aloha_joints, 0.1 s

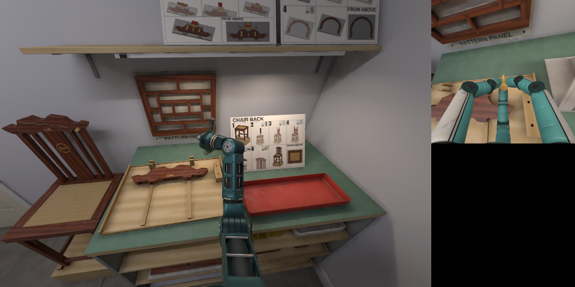R joints -65 47 88 51 -70 116, 250 645 169, 5 73 -68, 64 -54 -54, 9, tips 0 -12 152, 12 7 152, -10 6 152. Torso joints 497. Base. Head 67 36. Camera 64 81 607, 32 74 -59, 92 -39 0
[-1.133, 0.823, 1.541, 0.885, -1.215, 2.033, 0.06, 0.000, -0.012, 0.152, 0.012, 0.007, 0.152, -0.010, 0.006, 0.152, 0.497, 0.000, 0.000, 0.000, 1.168, 0.628]

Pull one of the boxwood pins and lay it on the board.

[-1.137, 0.832, 1.539, 0.854, -1.232, 2.076, 0.00, 0.000, 0.003, 0.144, -0.006, -0.003, 0.140, 0.009, -0.005, 0.139, 0.497, 0.000, 0.000, 0.000, 1.166, 0.628]
